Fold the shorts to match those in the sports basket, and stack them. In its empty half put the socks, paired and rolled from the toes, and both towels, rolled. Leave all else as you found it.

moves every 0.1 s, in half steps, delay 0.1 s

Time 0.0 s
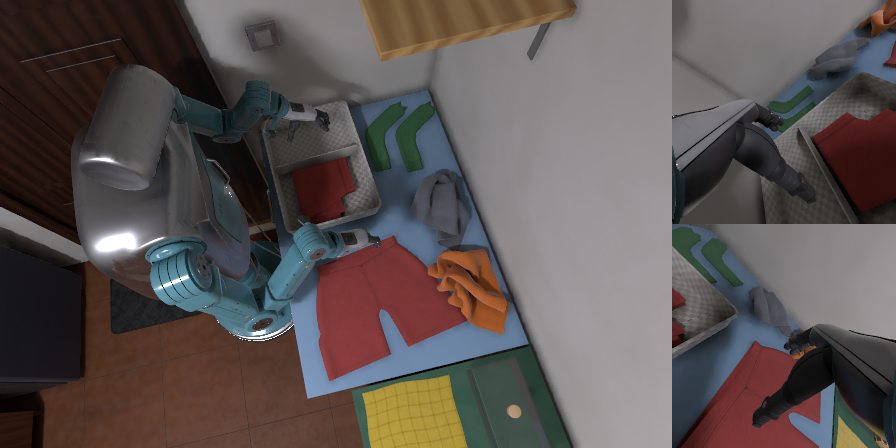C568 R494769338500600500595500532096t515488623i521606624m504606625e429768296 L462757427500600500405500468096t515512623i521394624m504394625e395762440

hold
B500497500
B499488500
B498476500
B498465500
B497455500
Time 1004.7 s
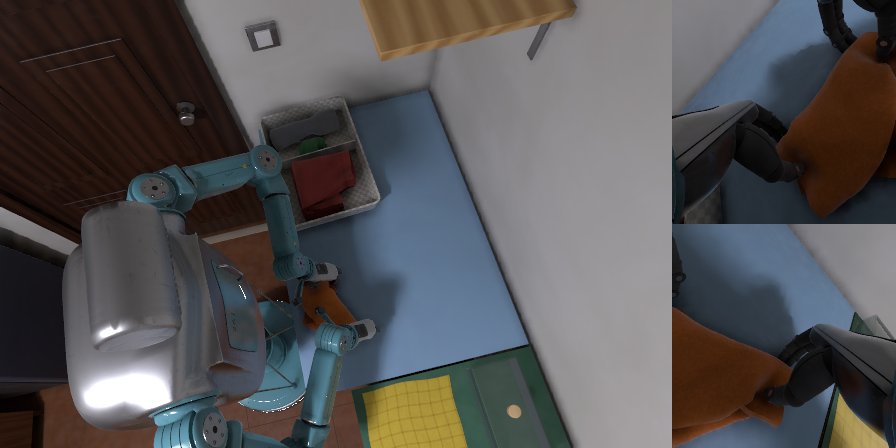C568 R494804284480598494593521531046t515516624i521577625m504577625e461755208 L469805323481598493407479469045t515483624i521423626m504423626e433733386

hold
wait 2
R498500499t500505500i500496500m500495500 Lt500495500i500506500m500505500
R498502499t500506500i500495500 L498502499m500506500
R496502499m500495500 L496504499t500495500i500507499
R496502499t500505500i500495500m500495500 L496504499t500496500i500507500m500506500
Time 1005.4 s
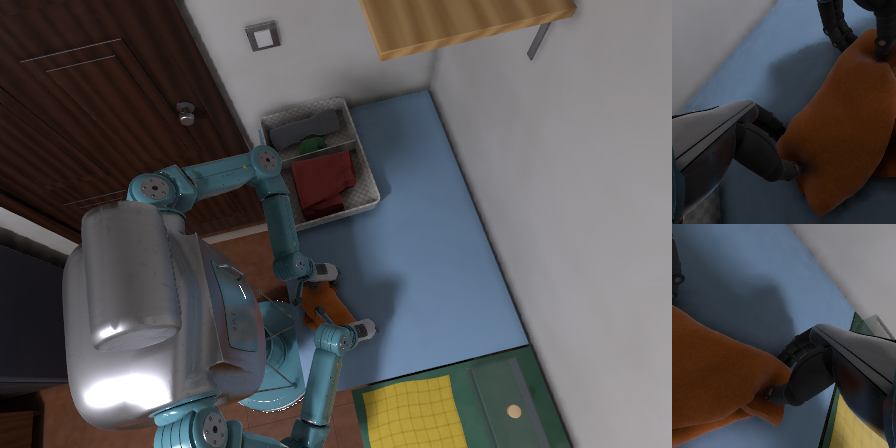C568 R494805284480598494593521531038t515520624i521574625m504573625e460755208 L468805322480598493407479469037t515480624i521428626m504427626e433733385

R496502499i500495500m500495500 L496504499t500496500i500506500m500506500
Rt500504500i500495500m500495500 L496504499t500496500i500505500m500506500
R496502499t500504500i500495500m500494500 L496504499t500496500i500507500m500506500
R496502499t500505500i500495500m500494500 L496504499t500496500i500506500m500506500
R496502499t500505500i500495500m500494500 L496502499t500495500i500506500m500506500
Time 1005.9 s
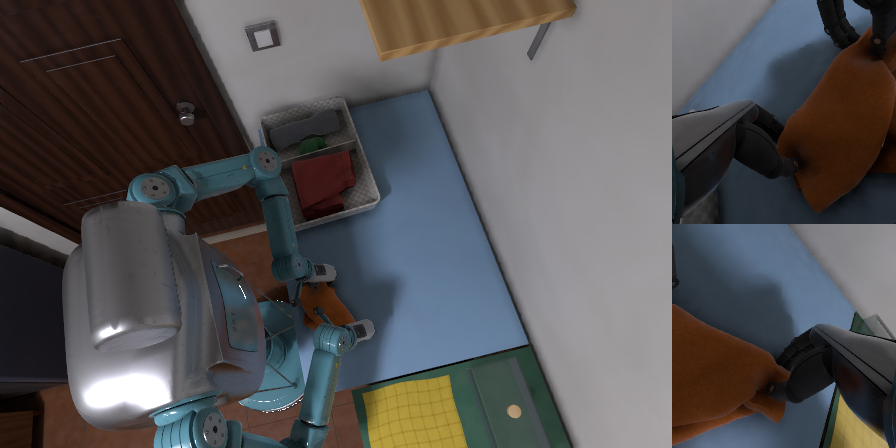C568 R493805284480598494593521531029t515523625i521568625m504567626e460755208 L467806322481598493407479469026t516476624i521435626m504435626e433734385

R496502499t500506500i500495500m500494500 Lt499495500i500507500m500506500
Rt500506500i500495500m500494500 L496502499t499494500i500507500m500506500
R498502499t500507499i500495500m500494499 Lt499494499i500508499m500506499
R496502499t500507499i500494500m500493499 L496502499t500493499i500509498m500507499
Rt500508499i500494500m500493499 L496504499t500495499i500509498m500506499
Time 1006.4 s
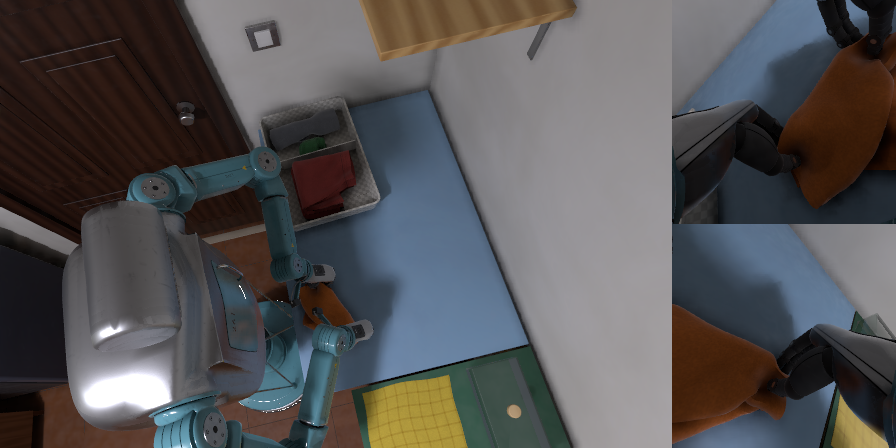C568 R492805283480598494593521531017t515528625i521561626m504560626e460756208 L467806322481598493407479469014t515472625i521443627m504443626e432734385

R497502497t500502499i500493499 L496502499t500498499i500504499m500506499
R496502499i500492499m500494499 L496502499i500502499m500506499
R496502499t500502499i500492499m500499499 L494504498m500506499
Ri500493499 Lt500493499i500505499m500501499
R498502499i500492498 L496502499t501483496i499511496m500504497
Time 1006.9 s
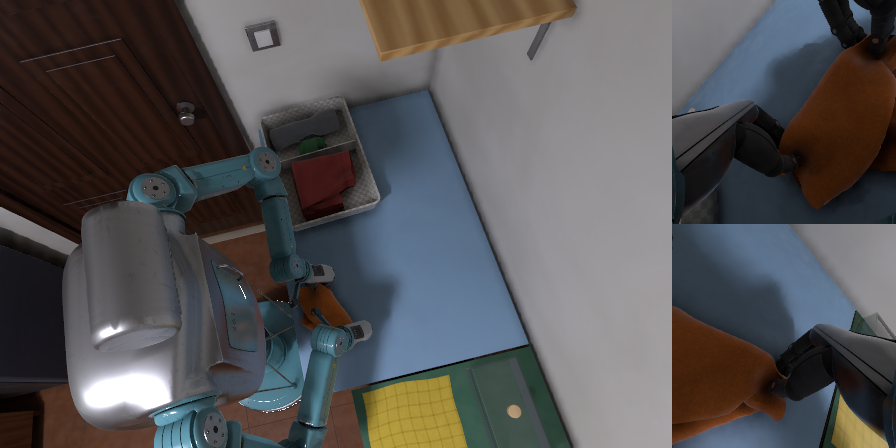C568 R491805283480598494593521531013t515526625i521554626m504555626e459756207 L466806322481598493407480469011t516474625i521446626m504449626e432735385

R498502499t501512497i499493497m500496498 Lt502474492i498517493m500507495
Rt502521494i498488495m500492497 Lt502470489i498519491m501510495
Rt503530489i498483491m500489495 Lm501509495
Rt503529490i498482492 L500504500
Li499518492m500509495
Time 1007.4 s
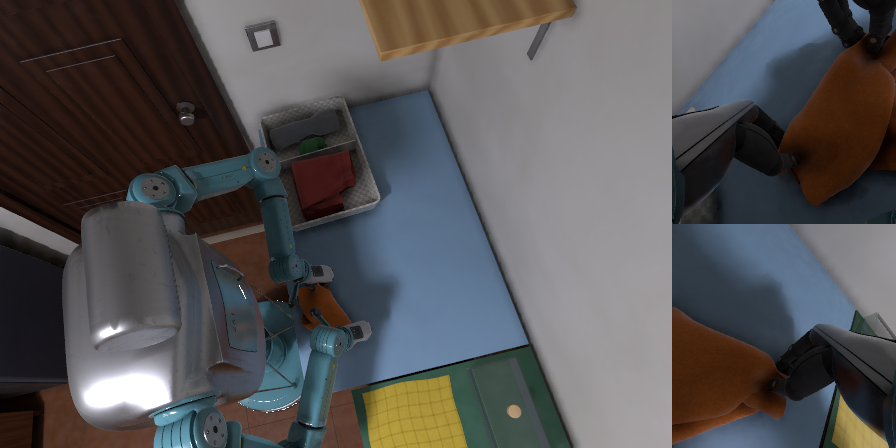C568 R491805283480598494593521531008t515529624i520551626m504553625e459756207 L465806322480598493407479469006t515470624i520449625m505449625e432735385

R500502500 Lt502472490
Rt503528490i498481492m501490496
Lt502471489m501510495
Rt503529489i497481491 Li498518491
Rt503531489i497481491m502489495 Lm500510495
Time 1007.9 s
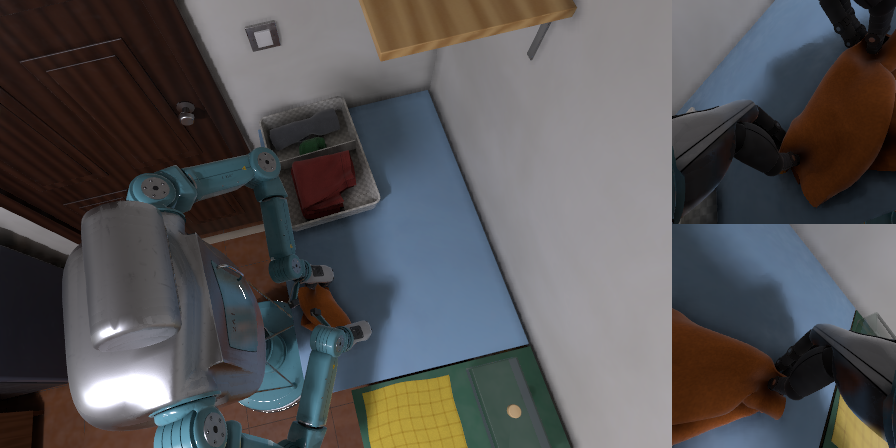C568 R491805283480598494593521531006t516529625i522549625m503552625e459756207 L466806322480598493407479469006t516470624i521450625m506449625e432735385

hold
R500496500 L500496500
R502488501 L504486501
R507478504 L510474501500502500500
R509468505 L516462503
